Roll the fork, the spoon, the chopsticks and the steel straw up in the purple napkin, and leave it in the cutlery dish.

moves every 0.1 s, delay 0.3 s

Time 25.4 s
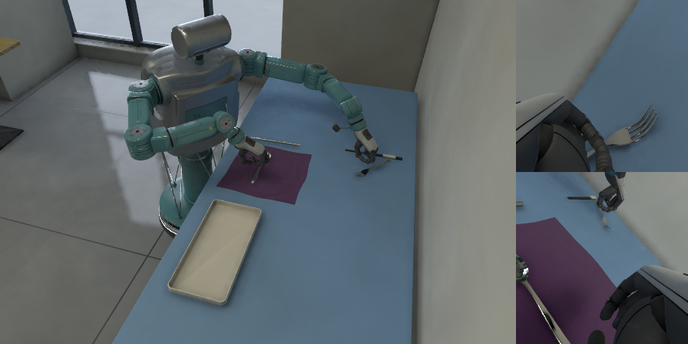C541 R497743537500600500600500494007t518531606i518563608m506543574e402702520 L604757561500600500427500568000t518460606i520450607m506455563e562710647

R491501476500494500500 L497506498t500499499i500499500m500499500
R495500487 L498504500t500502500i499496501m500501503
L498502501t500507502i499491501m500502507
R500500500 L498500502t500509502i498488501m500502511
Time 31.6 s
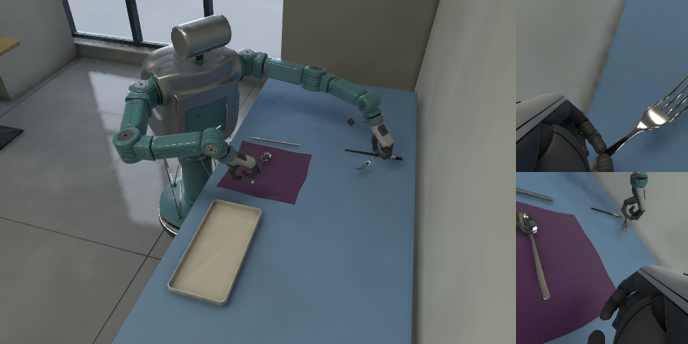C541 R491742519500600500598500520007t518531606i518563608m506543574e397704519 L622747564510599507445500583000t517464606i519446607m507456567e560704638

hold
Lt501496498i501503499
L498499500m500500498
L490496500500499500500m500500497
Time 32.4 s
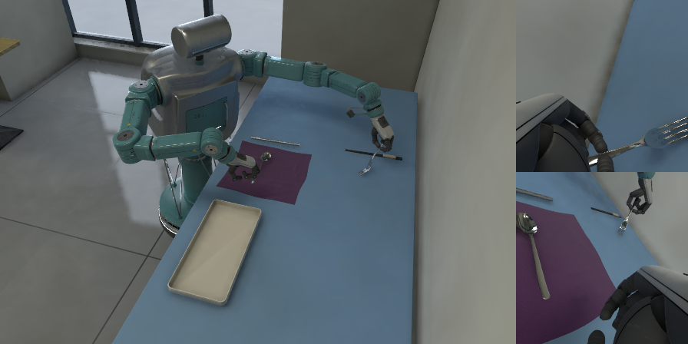C541 R491742519500600500598500520007t518531606i518563608m506543574e397704519 L617740564510599507443500582000t517464606i520446607m507456565e561701641

L448489500499491501500t500495498i500505498
L442491500498489502500t500494498i501505498e502494511
L439493500498488502500t501493497i501506497m500500499e500493504
L437496500498487502500t501492496i501507496e499496496
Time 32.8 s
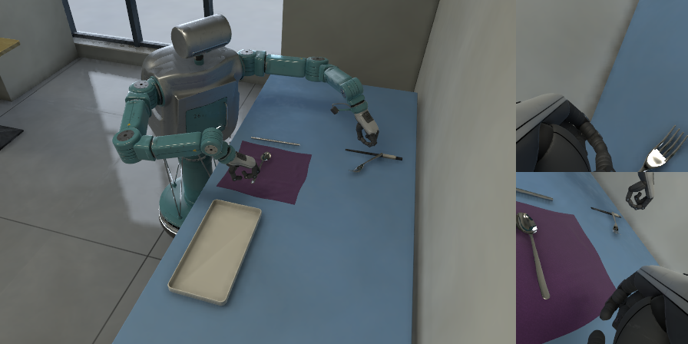C541 R491742519500600500598500520007t518531606i518563608m506543574e397704519 L599735565509599506435501576000t518460605i519449606m507455563e564701650

L436499500499487503500e498498488
L446501499499489503500e497498485
L471500499t501494497i498505498m500499499
L491500500500498501500t500499500i497500501m500499498
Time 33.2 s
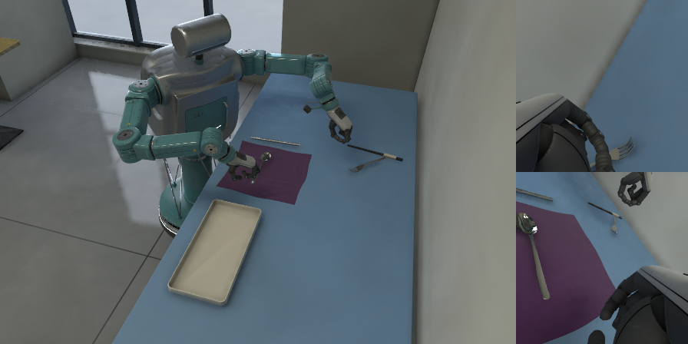C541 R491742520500600500598500520007t518531606i518563608m506543574e397704519 L576733565506600504423502564000t518459605i522450606m507455563e564699651

Lt500501500i498499501m500500501
Lt500500499m500501504
Li500501499m500501505
R501500503t499496500i499504500 L502500502500501500500i500501499
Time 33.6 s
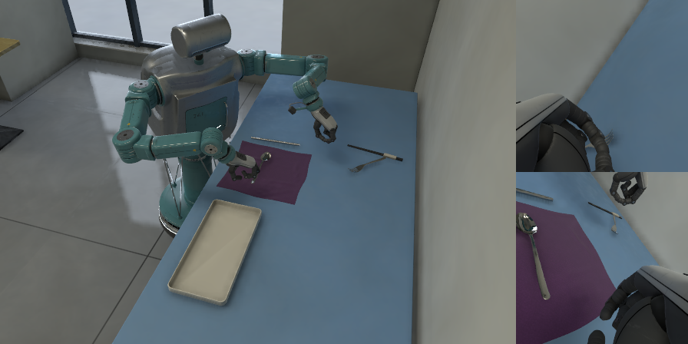C541 R491742519500600500598500520007t518531606i518563608m506543574e397704519 L565733565504600504418501557000t517460606i520449608m507455561e563698648

R505500514500499500500t499495500 L511503506500504500500t500503501i500496500m500501504
R509500527500496500500i499504500 L521505512500508500500t500509501i499487501m499500506
R513500539500490500500 L529506516500516501500t500513502i499484501m499500506
R516500548500484500500 L532507518500524501500t500511501i498488500m500500505
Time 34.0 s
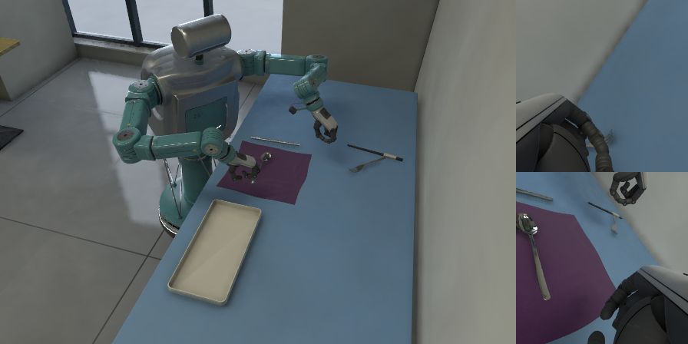C541 R492742522500600500598500521012t517528606i517566608m506543574e398704519 L567734566504600504420501560000t517461606i520448607m507456567e563699649

R519500556500477500500 L532507518499528501500
R521500562500472500500e539501509 L530507517499529501500t500502499
R522500564500469500500e545501514 L529506516500529501500i499500500
R522500563501468500500e549502519 L528506515500529500500
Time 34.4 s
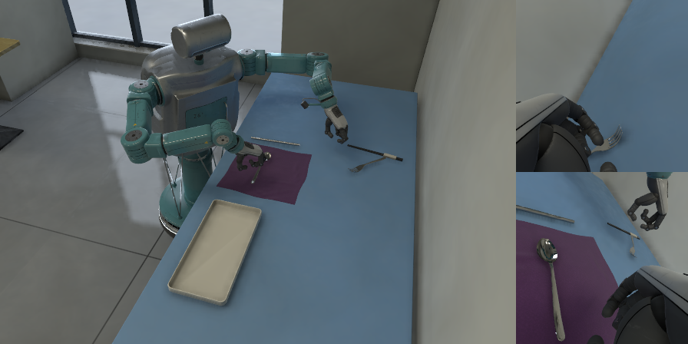C541 R497742538500600500593500537015t517526606i517568608m506543574e404705520 L578736572504600503437500578014t517474607i518433608m506456573e565701660

R521500564501468500500 L527507515500530499500
R521501564500468500500 L527508516500530499500
R521502563500471500500 L528509516500530499500
R520505559500475500500e545495537 L529511516500529498500
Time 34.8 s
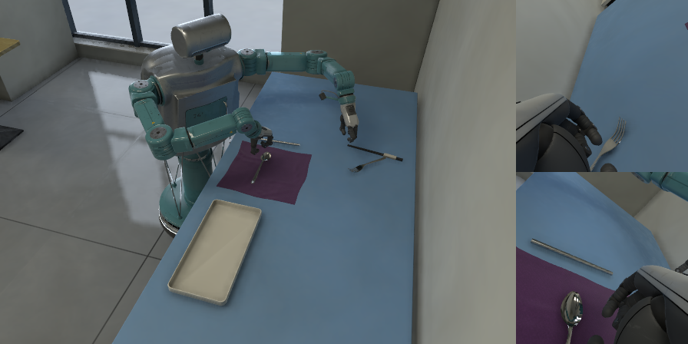C541 R508742568500600500562500578015t517526606i517568608m506543574e428706528 L592739579504600501480500598015t517474606i517432608m506456574e565704670

R517509551500481500500e535486533 L529514516500527498500
R515512541500488500500e526489528 L528516516500522498500
R511514530501494499500e517499520 L522516513500513499500
R507514521 L516514509501505499500
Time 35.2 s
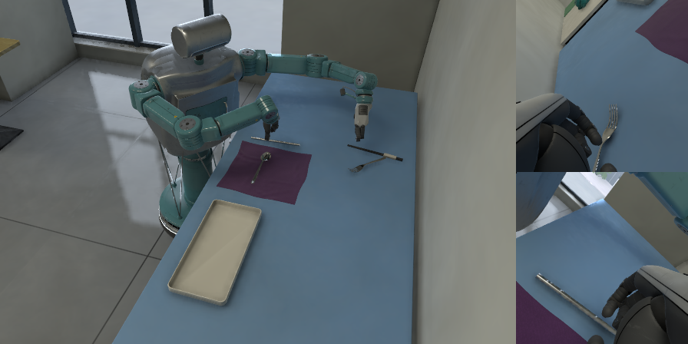C541 R516743591500600500532500595015t517526606i517568608m506543574e444706540 L603743585505600499517500599015t517474606i517432608m506456574e565705666

R503509511 L508508505
R501503504500501500500
L501500500500500499500
hold
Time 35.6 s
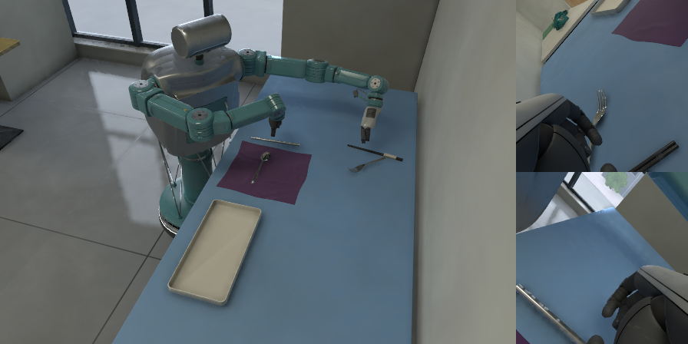C541 R520749603500600500524500597015t517526606i517568608m506543574e452704549 L611749590505600498533500594015t517474606i517432608m506456574e564706655

hold
R500513500 L501512502500501500500
R500525500 L502524503
R501528500 L502528502500501500500
